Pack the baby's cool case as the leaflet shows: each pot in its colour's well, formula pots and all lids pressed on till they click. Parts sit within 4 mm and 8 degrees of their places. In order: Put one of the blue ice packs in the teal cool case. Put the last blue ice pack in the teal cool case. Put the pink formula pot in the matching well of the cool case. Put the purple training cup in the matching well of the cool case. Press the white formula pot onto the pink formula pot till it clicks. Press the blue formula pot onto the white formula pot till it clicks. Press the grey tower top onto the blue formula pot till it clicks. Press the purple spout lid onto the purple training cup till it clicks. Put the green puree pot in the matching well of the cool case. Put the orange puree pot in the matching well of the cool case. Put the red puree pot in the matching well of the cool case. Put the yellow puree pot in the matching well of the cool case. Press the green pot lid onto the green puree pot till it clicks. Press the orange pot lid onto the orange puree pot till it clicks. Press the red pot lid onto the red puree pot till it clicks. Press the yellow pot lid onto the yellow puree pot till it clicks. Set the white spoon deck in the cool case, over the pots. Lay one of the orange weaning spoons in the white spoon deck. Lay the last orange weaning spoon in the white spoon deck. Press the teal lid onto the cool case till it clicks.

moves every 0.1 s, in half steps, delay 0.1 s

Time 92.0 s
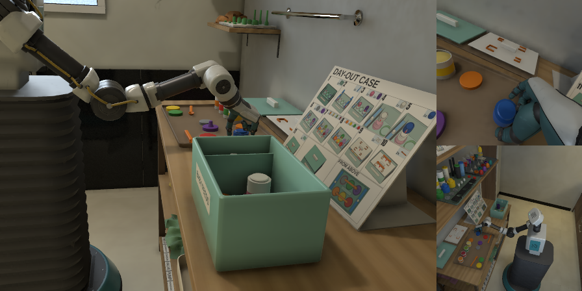C520 R528592540492594533597500524042t515508624i515586625m506543574r490541566l479539560e431562509

Rt500505500i500494500
Rt500511500i500488500
Rt500511500i500488500
Rt500510500i500489500
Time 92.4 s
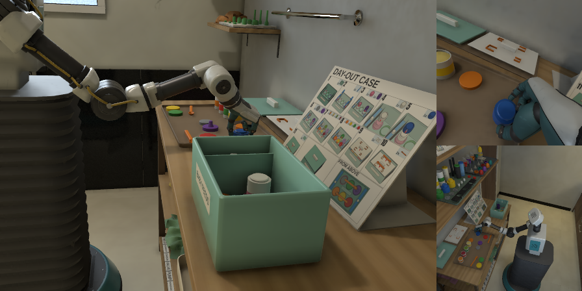C520 R528592540492594533597500524031t515514625i515578625m506543574r490541566l479539560e431562509

Rt500500499i501497500
Rt501507499i502491499m500500498r500500498l500500498
Rt501514498i502485497m500500497r500500497
Rt501517497i501484496m500500497l501500497
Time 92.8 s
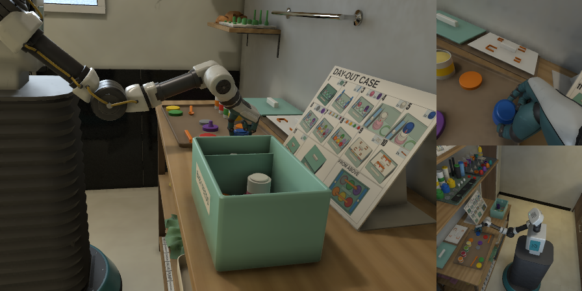C520 R528592540492594533597500524029t515515624i515575626m506543573r490541565l479539559e431562509

Rt501519497i501482496m500500497r500500497
Rm500500497r500500497l501501497
Rm500500497r500500497
Rt501519497m500500497r500500497l500500498
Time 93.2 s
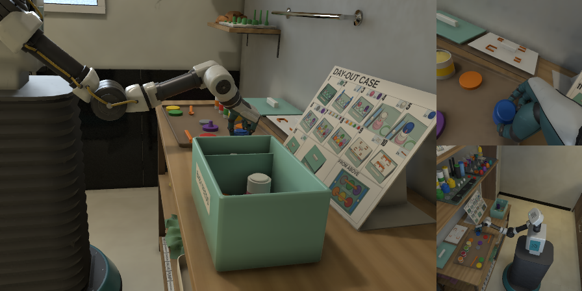C520 R528592540492594533597500524028t515515624i514574625m506543569r490541561l479540555e431562509

Rm500500497l500500498
R496494501m500500497r500501497l500500498
R496482501
R498466499m500501498l500501499
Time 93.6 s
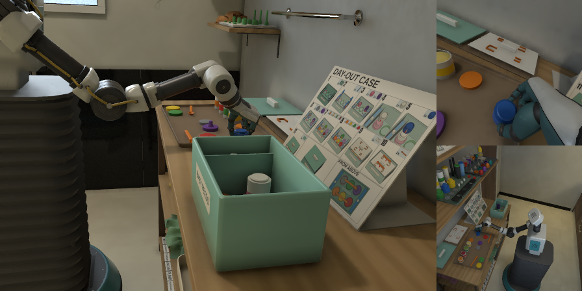C520 R528592540492594533597500524028t515516624i514574625m507543565r490541558l479540553e431562509

R499450482500504500500m500501498r499501499l500501499
R499444459500510500500
R500440432500514500500
R499440415500518500500m500501499r500501499l500501499
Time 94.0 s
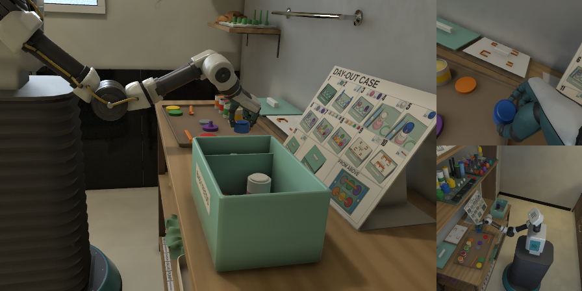C520 R528582535493594533598500520029t515516624i514574625m507544563r490542557l479541552e432562507

R499442407500518500500
R499444407500520500500
R499446405500520500500
R499450405500520500500
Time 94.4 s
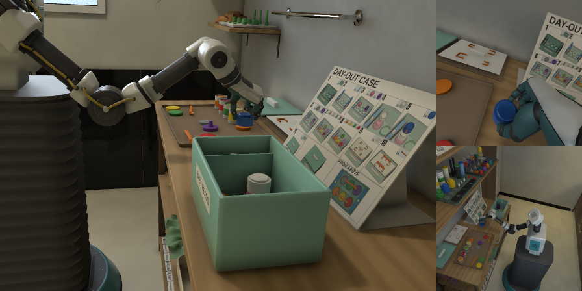C520 R529571515498594534600500506029t515516624i514574625m506545562r490543556l478542551e434562496

R499454399500520500500
R499458399500520500500
R499460399501520502500
R499464399501522502500
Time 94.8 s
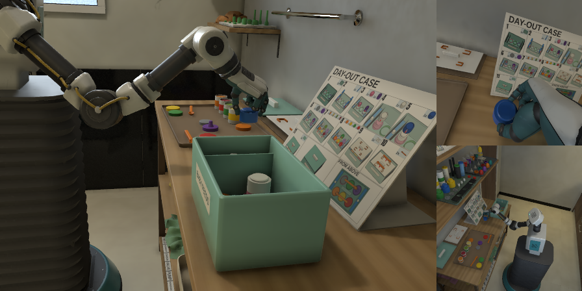C520 R529562494503594534600500491029t515516624i514574625m506545562r490543556l478542551e435561480

R500468396498522501500
R498472397498522501500
R500474394500522500500
R499480392500522500500
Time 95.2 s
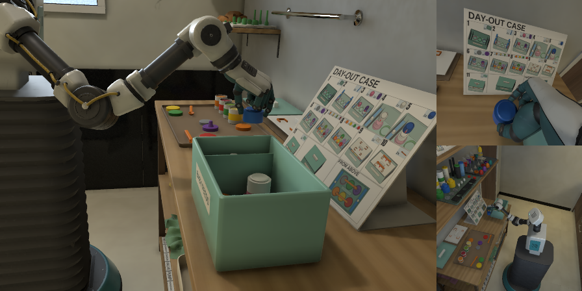C520 R529556472508594533597500475029t515516624i514574625m506545562r490543556l478542551e435556465

R499484390499522498500
R500486394499522498500
R498490397498522501500
R498494403498522501500
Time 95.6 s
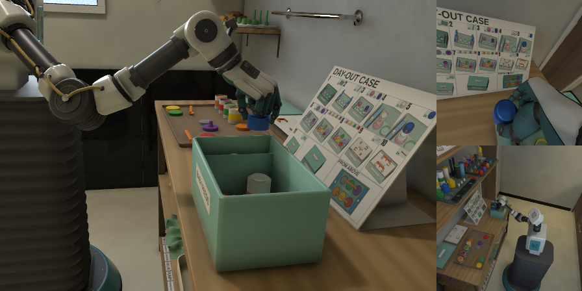C520 R530554449514594532592500460029t515516624i514574625m506545562r490543556l478542551e431551450

R499496419499518498500t500519497
R498498440500514500500
R497498468500508500500
hold
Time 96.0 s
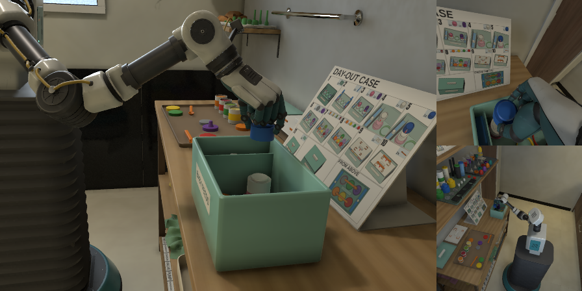C520 R530554433517594530586501450029t514516624i514574625m506545562r490543556l478542551e429546442

R498496501
hold
R499500502t501523496i504478495m500500501
R497530503t502533491i505468490
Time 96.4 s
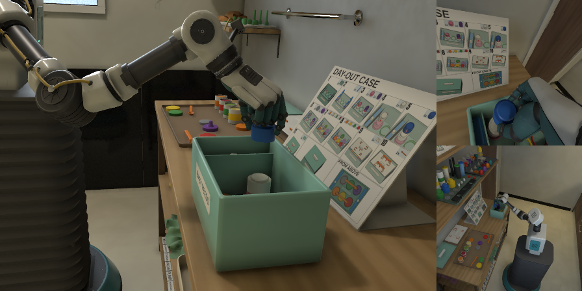C520 R530554432517594530586500449029t514516624i514574625m506545562r490543556l478542551e429546441

R497560503t503535490i505466489
R497578503t504536489i505466488
R499576502i505465488
R498560501
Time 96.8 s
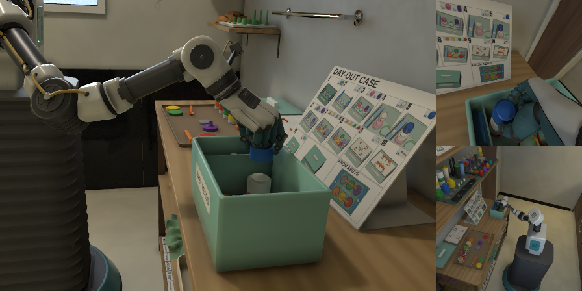C520 R530565433517594530586500449028t514517624i518574626m506545563r490543556l478542551e426550442

R498538501499500498500
R497528503
R497526503
R498522501
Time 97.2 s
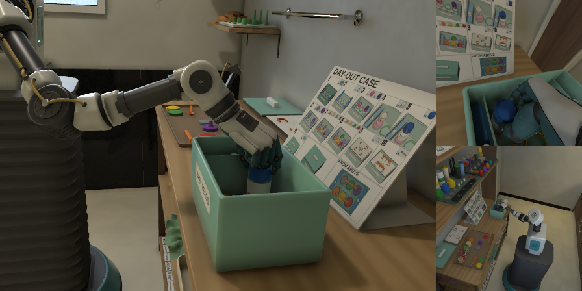C520 R530577433518594530586500449028t514517624i514574625m506545563r490543556l478542551e423554443

R496526501
R496528501
hold
R499524502
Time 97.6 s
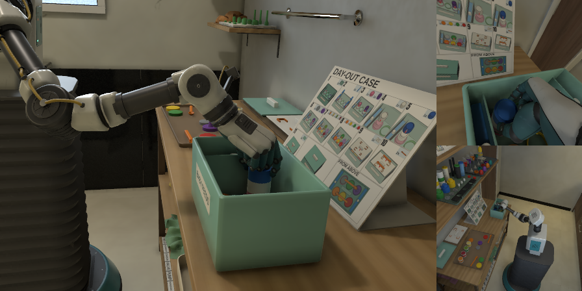C520 R530577432519594529586498449028t516517624i515574625m506545563r490543556l478542551e423554443

hold
R499522502
R499510502
R499498502t501527494i504473493
R499496504t500509499i501490499
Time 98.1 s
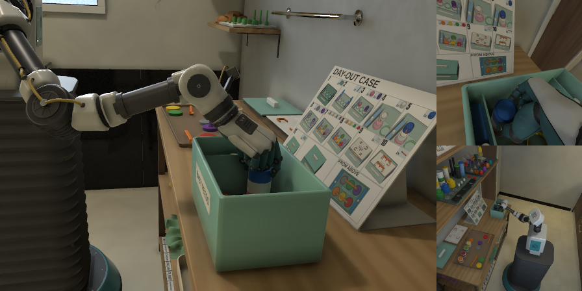C520 R530577432519594530586499449028t516517624i515574625m506545563r490543556l478542551e423554443

Rt500499500i500501500
Rt500497500i499503500
Rt500496500i500505500
Rt500494500i500508500m500499505r500500503l500499504
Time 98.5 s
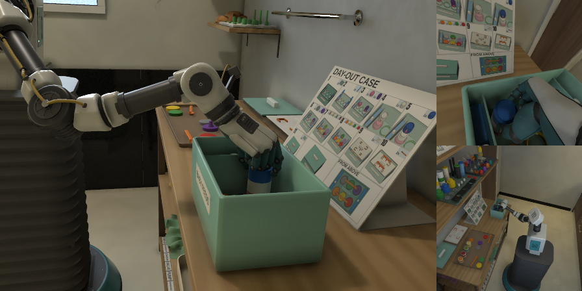C520 R530577432518594530586500449032t516514624i515576625m506545563r490543556l478542551e423554443

Rt499496500i500506500m500500506r500499504l500499503
Rt499499500i500502500m500500506r500498507l501498506
Rt499501500m500499505r500499504l500499503
Rm500499504r500501503l500500503
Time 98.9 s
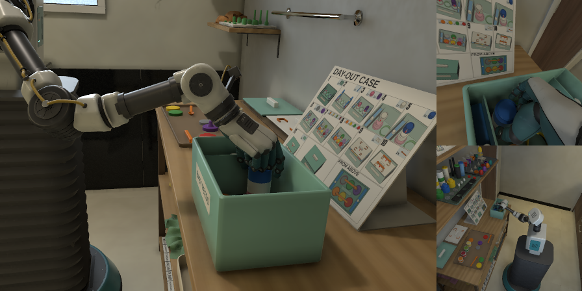C520 R530577433518594530586500449040t516509624i515583625m506545569r490541560l478540555e423554443

Rt500501500m500499503r500500502l500500502
Rr500500502
Rm500500501
R496490501r500499501l501500501
R496462501r500499501
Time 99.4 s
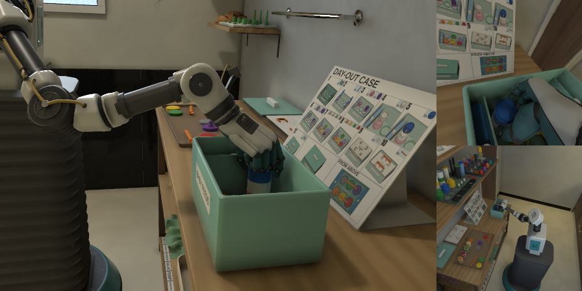C520 R530577433518594530586500449038t515510624i515583625m506544574r490541565l478539558e423554443

R498430501r500499501
R497400503
R492392510i500501500
R479410535500506500500
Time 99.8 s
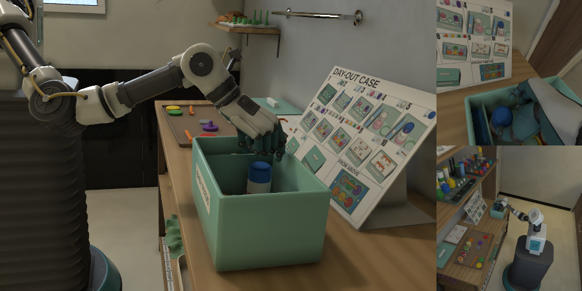C520 R530565433518594530586500449038t515510624i515583625m506544574r490540566l479539559e425550441

R464440564500512500500t500499500i500502500
R454480587501516502500
R447512595501518502500t500498500
R448538597500516500500
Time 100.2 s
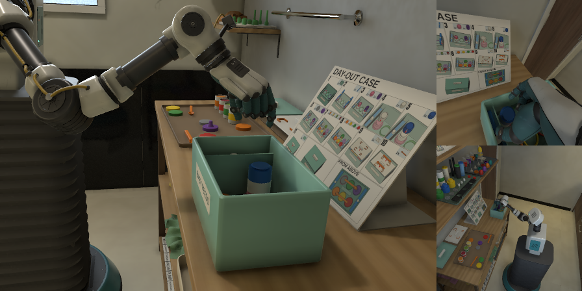C520 R525552441520594528583499444039t515510624i515584625m506544574r490540566l479539559e426552444

R449552593500516500500t500498500i500501500
R453564586501516502500
R456572581501514502500i500502500
R461580571500512500500
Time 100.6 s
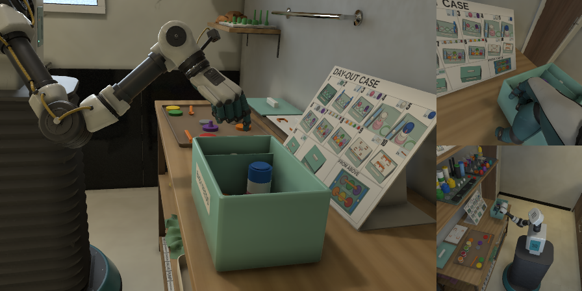C520 R514563462523594525574500433041t515508624i515585625m506544574r490540566l479539559e420567458

R467582561500512500500
R477574537
R489560520
R495534505
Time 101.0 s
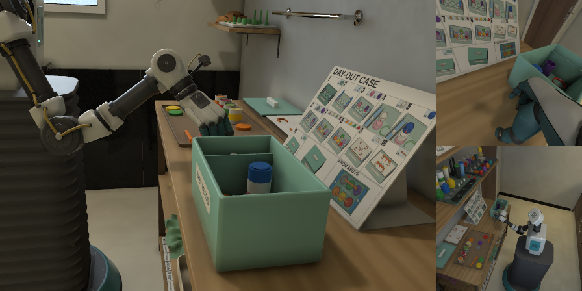C520 R508579474525594524569500428042t515508624i515586626m506544574r490540566l479539559e411578475

hold
R498498501
hold
hold
B500503507
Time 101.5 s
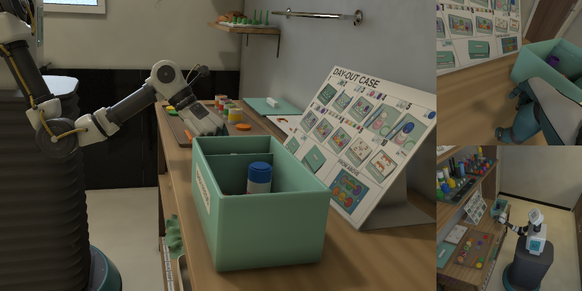C520 R508584475525594524569500428042t515508624i515586626m506544574r490540566l479539559e408579475

B499508521
R497496505 B497513536
B496517549
B496522560
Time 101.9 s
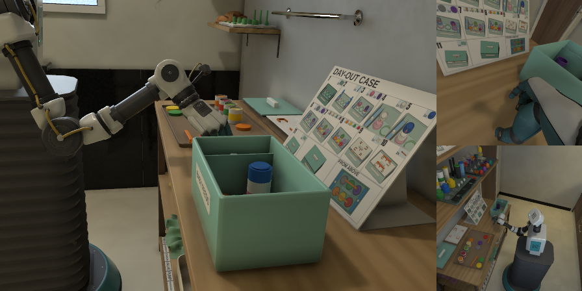C520 R510584486523594525573500432042t515508624i515586625m506544574r490540566l479539559e410579481

B495525568
B494527574
B494527577
B495526575
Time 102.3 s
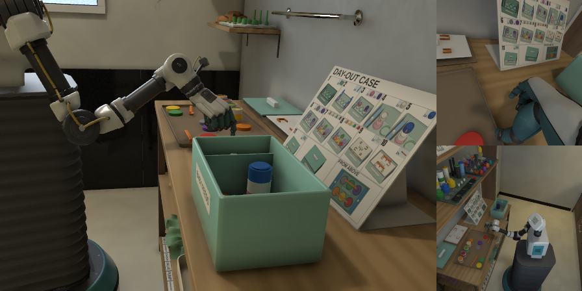C520 R511584526518594529585500447042t515508624i515586625m506544574r490540566l479539559e414579502

B495525570
B495522562
B496519551
B498514538
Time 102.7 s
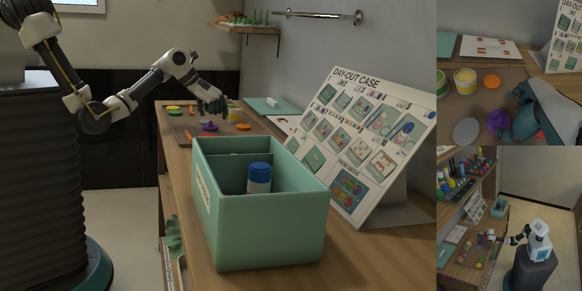C520 R503584567512594532594500465042t515508624i515586625m506544574r490540566l479539559e414579523

B499508522
hold
hold
hold
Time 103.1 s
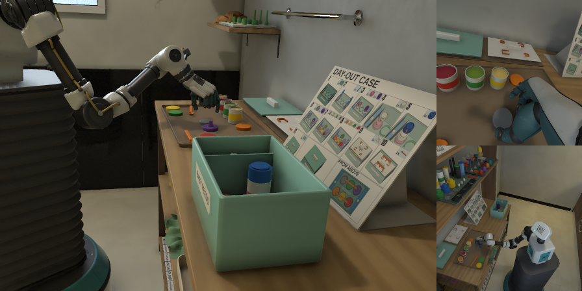C520 R499584582510594533596500472042t515508624i515586625m506544574r490540566l479539559e413579531

hold
hold
hold
hold
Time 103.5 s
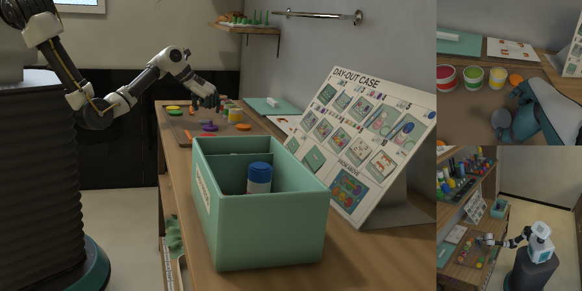C520 R499584581510594533596500472042t515508624i515586625m506544574r490540566l479539559e413579531

hold
R496516499
R496534501
R496542501
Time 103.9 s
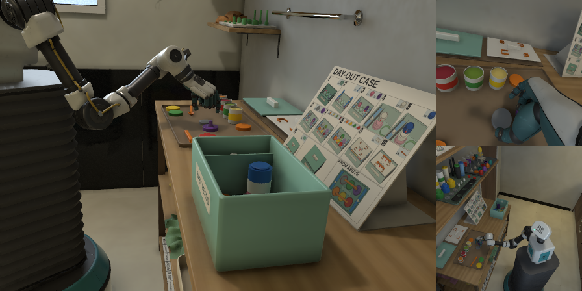C520 R499585581510594533596500472042t515508624i515587625m506544574r490540566l479539559e412579531

R496534501
R496528499
R498520499
R498510501
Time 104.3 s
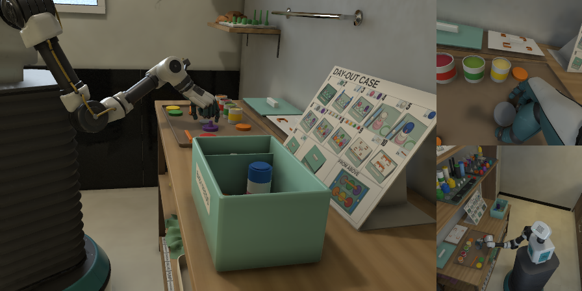C520 R498594581510594533596500472042t515508624i515586625m506544574r490540566l479539559e409581530

R498500501
hold
Rt500506500i500495500
Rt500512500i500489500
Rt500512500i501489500
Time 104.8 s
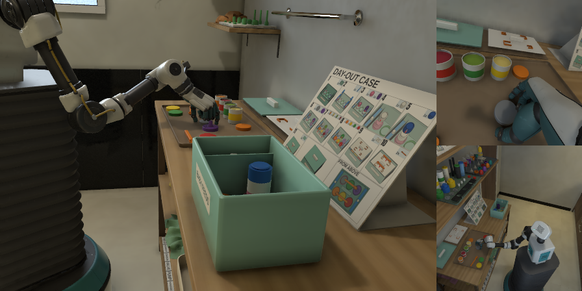C520 R498595581510594533596500472041t515508624i515585626m506544574r490540566l479539559e408581530

Rt499510500i500488500
Rt499499500i500497500
Rt500506499i501491498m500500498r500500499l500500499
Rt501514498i502485497m500500497r500500497l500500497
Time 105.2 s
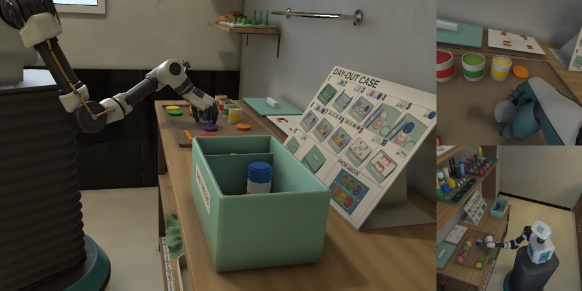C520 R498595581510594533596500472030t515515625i515577626m506544574r490540566l479539559e408581530

Rt501517497i502484497m500500497
Rt501520497i502483497m500500497r500500497l501500497
Rm500500497r500500497
Rm500500497l501501498
R498498501t501518497m500500497r500500497l500500498
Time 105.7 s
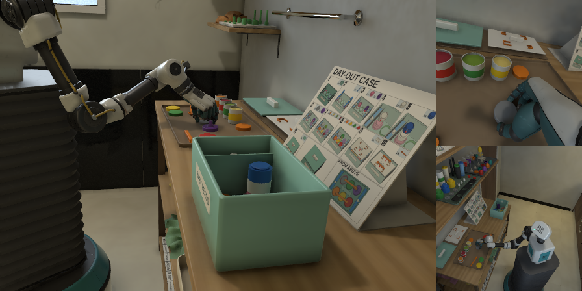C520 R498595581510594533596500472028t515516624i515575625m506544569r490540562l479540555e408581530

hold
R498496501m500500497r500501497l500500498
R498482501
R501466498
R518446489500496500500m500501498r499501499l500501499
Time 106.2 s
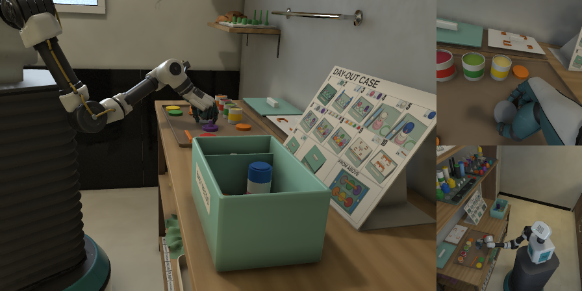C520 R498594581509594533596500472028t515516625i515575625m507544565r490541558l479540552e409581530

R538432479500490500500
R558424469500486500500
R568424462500484500500r500501499l500501499
R574424459500482500500
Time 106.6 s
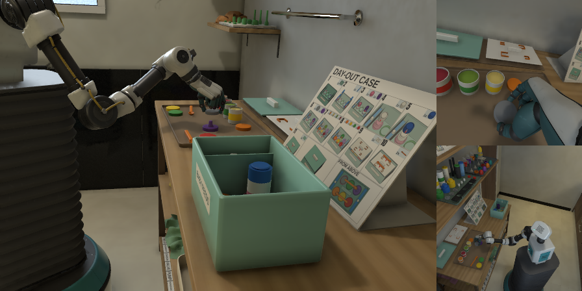C520 R506582577507594534598500478028t515516625i515575625m507545563r490541557l478541552e420575524

R576422458500482500500
R574422459499482498500
R570424460501482498500
R557436468502486499500
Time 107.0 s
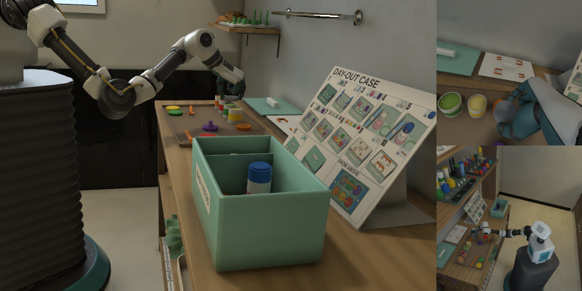C520 R522567569503594534600500491028t515516625i515575625m507545563r490542556l478542551e436561515

R543452474500490500500
R522472488499494498500
hold
R498496501
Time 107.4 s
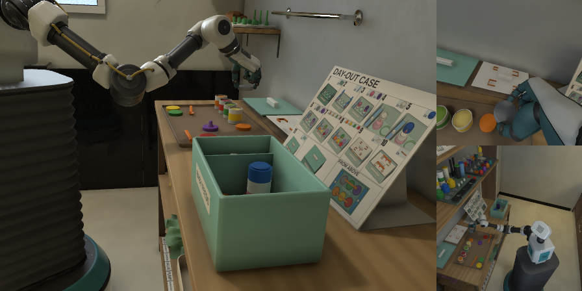C520 R531558563500594534600500499028t515516625i515575625m507545563r490542556l478542551e444552513

R498496499t502519496r500501500
B500500499
B500496493
B500489480
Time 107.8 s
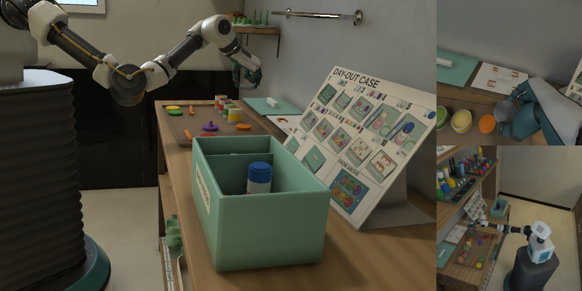C520 R532558563501594534600500499028t516517624i515576626m507545563r490543556l478542551e443552513

B500482465
B499475451
B498470440
B498466432
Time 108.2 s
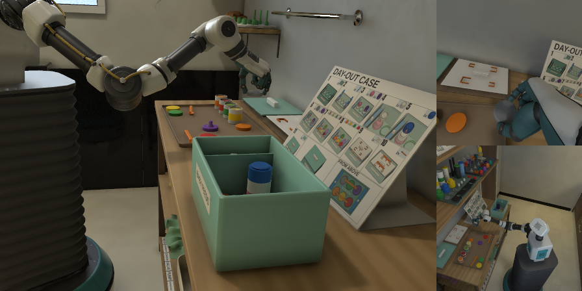C520 R537558534504594534599500488028t516517624i515576626m507545563r490543556l478542551e444552498

B498462426
B498462425
B497463427
R495494504500500500500 B498465431
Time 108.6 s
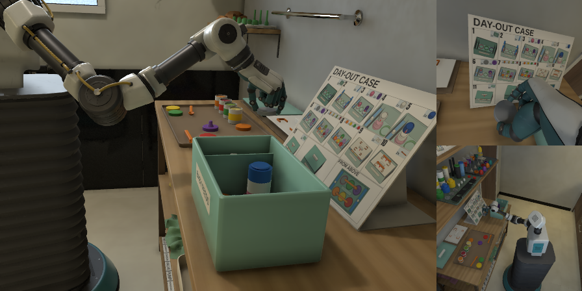C520 R538558480512594532594500467028t516517624i515576626m507545563r490543556l478542551e440552465

B498469440
B499475450
B499481462
B500489477
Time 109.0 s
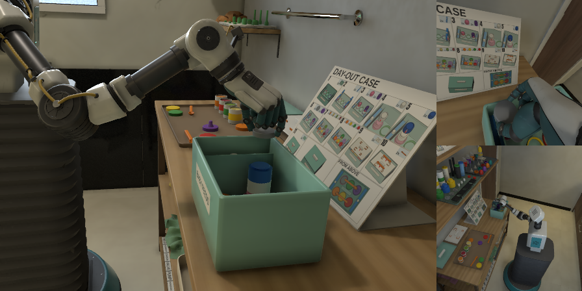C520 R531558438517594530587500451028t516517624i515576626m507545563r490543556l478542551e430552438

hold
hold
hold
hold
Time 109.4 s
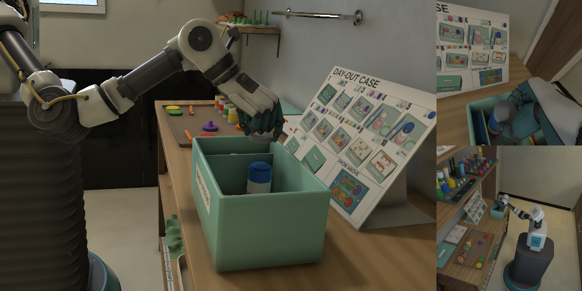C520 R529558433518594530586500449028t516517624i515576626m507545563r490543556l478542551e428552433

hold
R501528498
R504554501
R501560504
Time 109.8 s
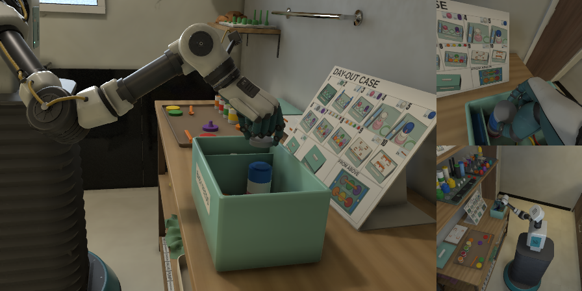C520 R529562432517594530586500449028t516517624i515576626m507545563r490543556l478542551e427552433

R499546504
R496534501
R496522501
R498508501502500499500
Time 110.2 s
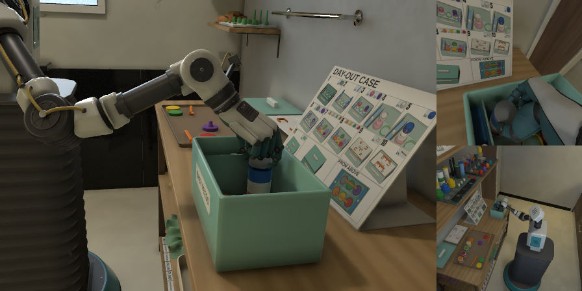C520 R530572432517594530586500449028t516517624i515576626m507545563r490543556l478542551e425556435

R499500502
Rt501517497
hold
R498498501t501521496i502478495
R498504501t502532491i504468490
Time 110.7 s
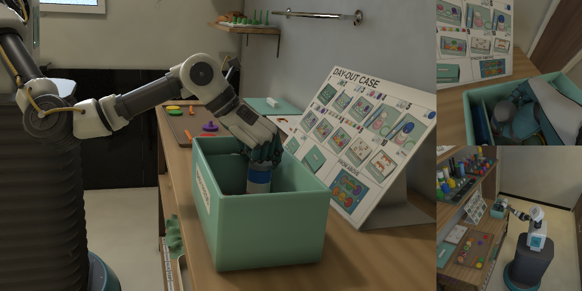C520 R530573432517594531586500449028t516517624i515576626m507545563r490543556l478542551e424557434

R497512503t502534490i504466489
R497520503t502536489i504465488
R496526501
R498526501
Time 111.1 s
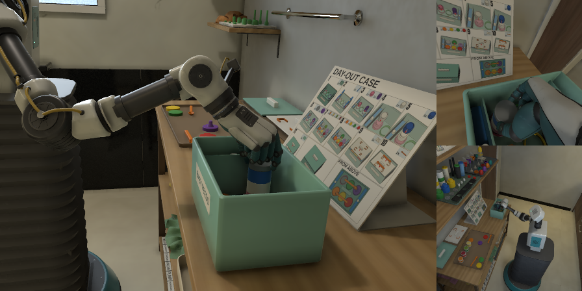C520 R530574432519593530586499449027t517517624i513575625m507545563r490543556l478542551e424557435

hold
hold
hold
R497510503
